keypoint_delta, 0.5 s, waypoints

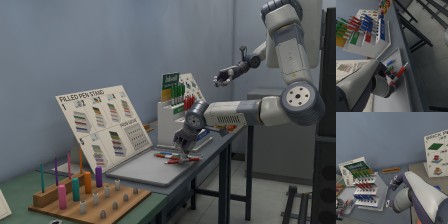R 266 149 1664, -39 57 -73, -85 8 51, 30, tips 15 24 124, 24 69 126, 7 69 125, -10 40 66, -22 39 60. L 45 380 1164, -37 93 3, -6 0 -100, 6, tips 15 -32 124, 16 -62 126, 7 -44 69, -10 -41 61, -21 -40 55. Base. Camera 1221, 0 17 99, 100 1 0

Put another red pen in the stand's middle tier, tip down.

R500500500504500498496500502t500499501m500500500r500500500l500500500 L409500505671502484671502493t500501500i499500499m500500503r500500503l500500503 B500500500
